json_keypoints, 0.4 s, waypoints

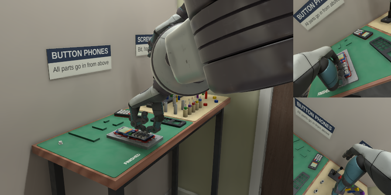R 711 -82 1058, 0 0 -100, 100 0 0, 119, tips 21 -14 152, 30 130 154, 6 130 155. L 621 254 835, 0 0 -100, -100 -2 0, 0, tips 24 -46 133, 27 -70 136, 9 -55 79. Camera 254 901 1146, 47 -84 -25, -87 -49 -1
{"right": {"points": [711.2, -81.9, 1178.2, 641.7, -81.9, 1058.2, 780.7, -81.9, 1058.2], "thumb": [21.3, -13.5, 151.9], "index": [30.0, 129.6, 153.6], "middle": [5.7, 130.3, 154.5]}, "left": {"points": [621.5, 254.6, 954.8, 611.5, 254.2, 834.8, 631.5, 254.6, 834.8], "thumb": [23.9, -45.5, 133.4], "index": [27.2, -70.1, 135.6], "middle": [8.9, -55.2, 78.9]}}

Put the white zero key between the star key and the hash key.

{"right": {"points": [711.2, -81.8, 1178.4, 641.6, -81.8, 1058.5, 780.6, -81.8, 1058.4]}, "left": {"points": [618.4, 258.0, 946.9, 608.1, 257.8, 826.9, 628.7, 258.2, 826.9], "thumb": [24.7, -50.0, 131.4], "index": [27.9, -65.4, 133.6], "middle": [9.0, -55.2, 78.8]}}
